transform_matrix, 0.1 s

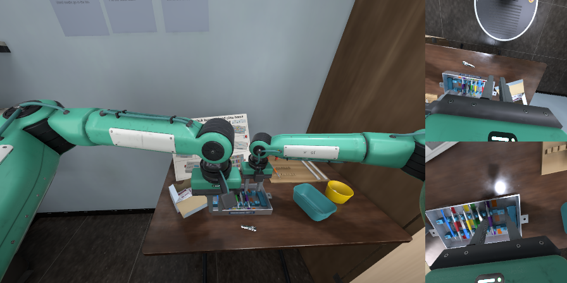R 552 -186 833, -1 1 -100, -2 -100 -1, 42. L 388 -22 952, 0 0 -100, 1 100 0, 14. Base. Camera 145 -4 1298, 86 -3 -50, -4 -100 0
right matrix: 1.000 -0.017 -0.005 0.552 -0.017 -1.000 0.007 -0.186 -0.005 -0.007 -1.000 0.833; gripper: 0.042
left matrix: -1.000 0.014 0.002 0.388 0.014 1.000 -0.005 -0.022 -0.002 -0.004 -1.000 0.952; gripper: 0.014
base: 0.000 0.000 0.000

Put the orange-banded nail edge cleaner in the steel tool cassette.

right matrix: 1.000 -0.018 0.003 0.593 -0.018 -1.000 -0.002 -0.233 0.003 0.002 -1.000 0.835
left matrix: -1.000 0.014 0.002 0.388 0.014 1.000 -0.004 -0.022 -0.002 -0.004 -1.000 0.952
